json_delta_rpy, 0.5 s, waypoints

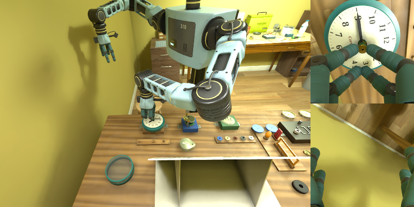R 404 -349 1117, 0 0 -100, 0 100 0, 112, tips 19 -66 131, 19 66 131, -19 66 131, -19 -66 131. L 359 84 925, 1 0 -100, 65 76 1, 9, tips 18 13 130, 19 -12 131, -19 -7 131, -19 5 131. Base. Camera 560 573 1444, -34 -69 -64, -87 49 -6

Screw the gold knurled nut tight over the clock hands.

{"right": {"position": {"x": -0.4, "y": 0.5, "z": 0.4}}, "left": {"position": {"x": -20.8, "y": -4.3, "z": 0.0}, "rotation": {"roll": -0.2, "pitch": 0.5, "yaw": -72.9}, "grip": 0.00, "thumb": {"thumb_x": 0.0, "thumb_y": -5.0, "thumb_z": -1.7}, "index": {"index_x": 0.0, "index_y": 6.0, "index_z": -2.0}, "middle": {"middle_x": 0.0, "middle_y": 6.0, "middle_z": -3.0}, "ring": {"ring_x": 0.0, "ring_y": -7.9, "ring_z": -3.1}}, "base": {"forward": 0.6, "left": -0.4, "turn_left": 0.0}}
